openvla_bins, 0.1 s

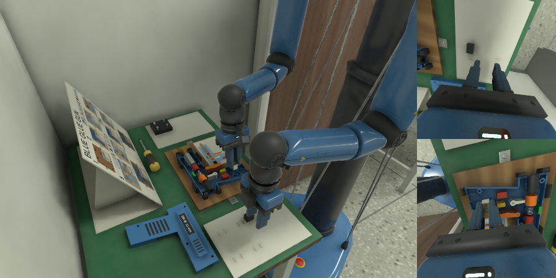R 80 75 857, 7 85 52, -88 30 -37, 15. L 121 196 668, 1 78 62, 48 54 -69, 30. Base. Camera 1432, -1 -78 -62

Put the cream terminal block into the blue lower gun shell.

128 129 129 128 128 128 24 128 128 128 128 128 128 81 128 128 128
